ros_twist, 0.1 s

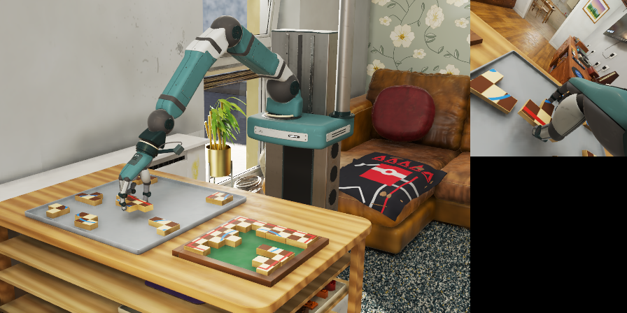R 715 -75 55, 1 0 -100, 99 -14 1, 36, tips 15 12 124, 15 82 125, 6 43 70. Base. Camera 1786 1024 610, -79 -56 -27, -58 82 0

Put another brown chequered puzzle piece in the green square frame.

twist: {linear: {x: -0.044, y: 0.032, z: 0.094}, angular: {x: -0.52, y: 0.49, z: 0.92}}
gripper: {position: 0.021}
thumb: {thumb_x: 0.000, thumb_y: 0.000, thumb_z: 0.000}
index: {index_x: 0.000, index_y: 0.000, index_z: 0.000}
middle: {middle_x: 0.000, middle_y: 0.001, middle_z: -0.014}
cmd_vel: {linear: {x: 0.000, y: 0.000}, angular: {z: 0.00}}
